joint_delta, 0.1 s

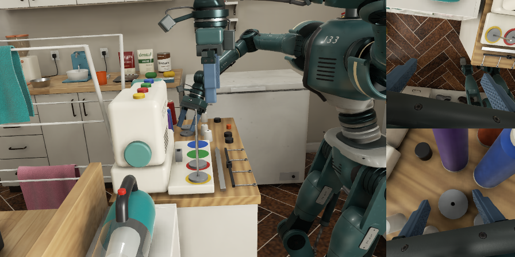R joints 97 69 -121 102 -93 36 1, 505 -325 36, 42 27 -87, 54 -84 0, 73. L joints 133 43 -121 78 -61 97 -167, 501 306 328, 0 0 -100, -25 -97 0, 110. Torso joints 440. Base. Camera 618 960 480, -10 -94 -33, -99 13 -5

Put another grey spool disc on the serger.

R479488497487492481503500 B500500500
